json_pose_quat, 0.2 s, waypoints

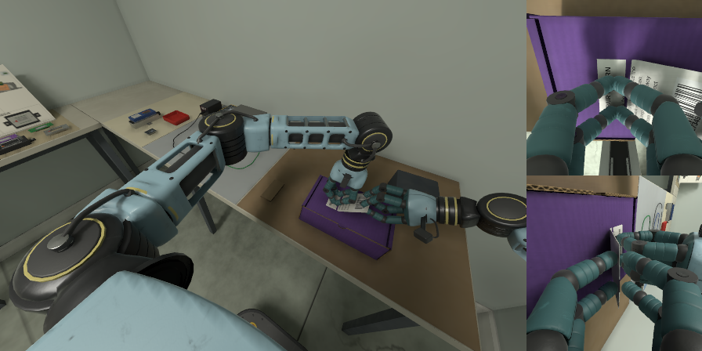R 512 -35 113, -1 87 -50, -1 50 87, 4, tips 19 -4 131, 19 16 130, -19 16 129, -19 -4 130. L 511 43 89, 1 1 -100, 2 -100 -1, 0, tips 18 4 130, 19 -6 131, -19 -3 130, -19 7 130. Base. Camera 120 45 511, 58 39 -72, 56 -83 0
{"right": {"position": [0.512, -0.035, 0.113], "rotation": [0.003, 0.007, -0.866, -0.499], "gripper": 0.004, "thumb": [0.019, -0.004, 0.131], "index": [0.019, 0.016, 0.130], "middle": [-0.019, 0.016, 0.129], "ring": [-0.019, -0.004, 0.130]}, "left": {"position": [0.511, 0.043, 0.089], "rotation": [0.003, -1.000, -0.009, -0.004], "gripper": 0.000, "thumb": [0.018, 0.004, 0.130], "index": [0.019, -0.006, 0.131], "middle": [-0.019, -0.003, 0.130], "ring": [-0.019, 0.007, 0.130]}, "base": [0.000, 0.000, 0.000]}

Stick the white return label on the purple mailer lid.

{"right": {"position": [0.513, -0.042, 0.113], "rotation": [0.004, 0.006, -0.867, -0.498], "gripper": 0.011, "thumb": [0.019, -0.004, 0.129], "index": [0.019, 0.024, 0.130], "middle": [-0.019, 0.024, 0.130], "ring": [-0.019, -0.003, 0.129]}, "left": {"position": [0.511, 0.043, 0.087], "rotation": [0.002, -1.000, -0.013, 0.000], "thumb": [0.018, -0.011, 0.122], "index": [0.019, 0.019, 0.117], "middle": [-0.019, 0.018, 0.117], "ring": [-0.019, -0.014, 0.118]}}
